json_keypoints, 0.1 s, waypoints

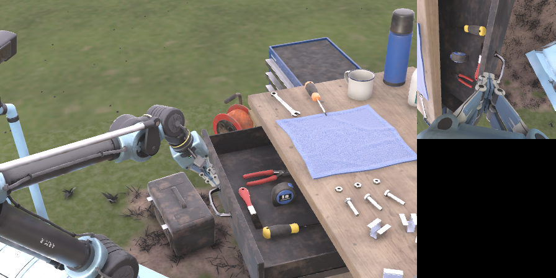R 372 355 909, 25 39 -89, -65 -62 -45, 0. Camera 1057 -652 1849, -47 69 -55, 85 52 -7
{"arm": {"points": [341.8, 308.3, 1015.9, 378.7, 360.8, 914.0, 365.8, 348.5, 905.0]}}

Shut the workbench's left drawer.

{"arm": {"points": [300.0, 278.3, 1001.4, 344.9, 335.9, 905.6, 332.6, 324.2, 894.9]}}
